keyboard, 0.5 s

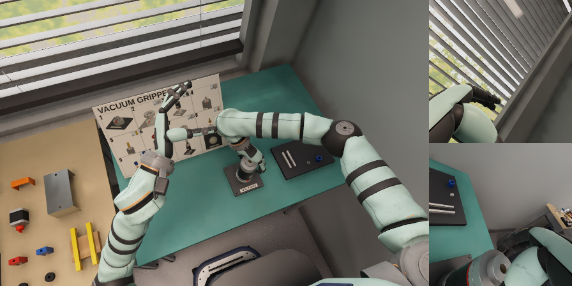R 153 803 327, 0 100 0, 82 0 -58, 60, tips 12 3 104, 18 76 106, 3 76 105. L -11 414 279, 86 -12 49, 50 31 -80, 81, tips 13 10 103, 18 -89 104, 3 -89 105. Base. Camera 953, 4 90 44, 100 -4 0

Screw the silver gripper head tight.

R> f1 q3 x7 thumb 0 5 0 index 0 -4 0 middle 0 -5 0
